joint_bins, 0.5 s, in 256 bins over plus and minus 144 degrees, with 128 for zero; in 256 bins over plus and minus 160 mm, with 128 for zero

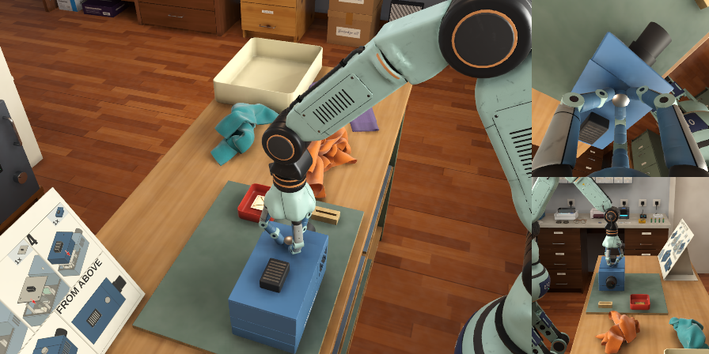R joints -1 17 114 0 42 167, 418 7 947, -1 0 -100, -97 -24 1, 20, tips 0 -18 146, 15 10 146, -16 9 147. Torso joints 265. Base. Camera 136 634 1679, 36 -68 -64, -89 -45 -2

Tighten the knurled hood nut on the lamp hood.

128 128 128 128 128 104 49 128 119 131 140 134 133 116 137 134 128 128 128 128
